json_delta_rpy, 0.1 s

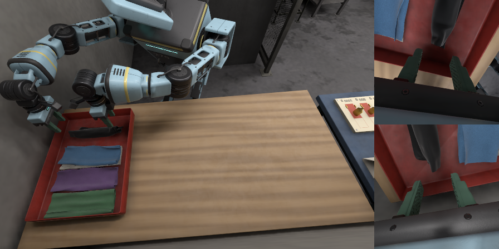R 689 -238 963, 4 2 -100, 87 48 5, 48. L 580 -48 962, 5 2 -100, -87 -49 -6, 48. Base. Camera 806 443 1597, -45 -24 -86, -41 91 -4

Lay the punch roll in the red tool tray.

{"right": {"position": {"x": -6.2, "y": 2.6, "z": 5.3}, "rotation": {"roll": 0.0, "pitch": 0.0, "yaw": -1.0}, "grip": 0.54}, "left": {"position": {"x": -2.8, "y": 6.6, "z": 5.5}, "rotation": {"roll": 0.0, "pitch": 0.5, "yaw": -1.0}, "grip": 0.54}}
